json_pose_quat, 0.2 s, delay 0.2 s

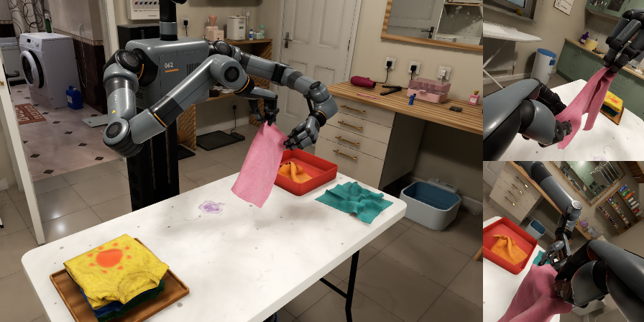R 527 -6 358, 16 17 -97, 22 95 21, 0, tips 18 43 122, 24 56 125, 6 54 123, -14 43 57. L 540 111 257, -51 -67 -55, -80 60 1, 0, tips 18 -42 122, 24 -57 124, 6 -54 123, -14 -43 56. Base. Camera 1191 -862 735, -60 68 -43, 74 67 4
{"right": {"position": [0.527, -0.006, 0.358], "rotation": [0.068, 0.117, 0.986, 0.096], "gripper": 0.000, "thumb": [0.018, 0.043, 0.122], "index": [0.024, 0.056, 0.125], "middle": [0.006, 0.054, 0.123], "ring": [-0.014, 0.043, 0.057]}, "left": {"position": [0.540, 0.111, 0.257], "rotation": [0.427, 0.393, -0.787, 0.209], "gripper": 0.000, "thumb": [0.018, -0.042, 0.122], "index": [0.024, -0.057, 0.124], "middle": [0.006, -0.054, 0.123], "ring": [-0.014, -0.043, 0.056]}, "base": [0.000, 0.000, 0.000]}

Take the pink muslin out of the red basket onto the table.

{"right": {"position": [0.526, -0.020, 0.350], "rotation": [0.086, 0.204, 0.969, 0.109], "thumb": [0.019, 0.055, 0.117], "index": [0.023, 0.047, 0.121], "middle": [0.006, 0.049, 0.120], "ring": [-0.013, 0.043, 0.056]}, "left": {"position": [0.540, 0.124, 0.283], "rotation": [0.342, 0.458, -0.797, 0.193], "thumb": [0.018, -0.054, 0.117], "index": [0.023, -0.049, 0.121], "middle": [0.006, -0.049, 0.120], "ring": [-0.013, -0.042, 0.057]}}
